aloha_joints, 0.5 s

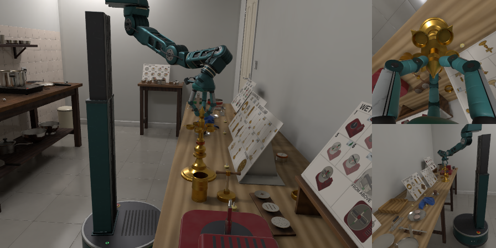R joints 50 61 39 -40 -114 -77, 378 -465 280, -1 0 -100, 97 25 -1, 23, tips 0 -21 152, 17 10 151, -17 10 151. Torso joints 803. Base. Camera 194 -1569 535, 10 96 -26, 99 -10 4
[0.881, 1.061, 0.676, -0.699, -1.982, -1.342, 0.16, 0.000, -0.021, 0.152, 0.017, 0.010, 0.151, -0.017, 0.010, 0.151, 0.803, 0.000, 0.000, 0.000]

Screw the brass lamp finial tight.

[0.880, 1.038, 0.727, -0.711, -1.975, -1.393, 0.17, 0.000, -0.022, 0.152, 0.018, 0.010, 0.151, -0.018, 0.010, 0.151, 0.803, 0.000, 0.000, 0.000]
